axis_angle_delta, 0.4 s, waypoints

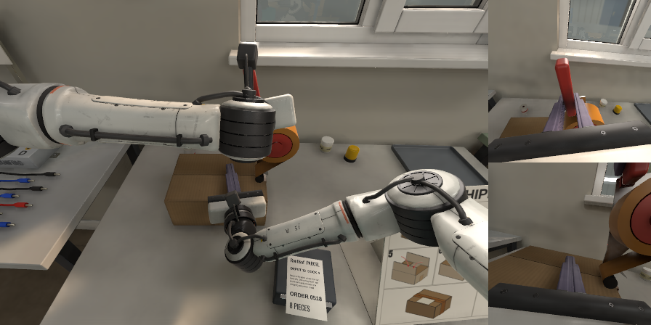R 605 39 127, 98 16 -10, 16 -99 0, 0. L 598 -30 323, 91 -11 -40, -1 -97 23, 22. Base. Head 0 43. Camera 150 -1 574, 73 0 -68, 0 -100 0

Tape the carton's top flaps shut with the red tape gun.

right position: -0.6 -0.2 0.3; rotation: -0.18 0.98 0.01 3.4; gripper: 0.0
left position: 0.2 4.0 -1.2; rotation: -0.98 0.18 0.08 4.3; gripper: 0.0
base: 0.0 0.0 0.0
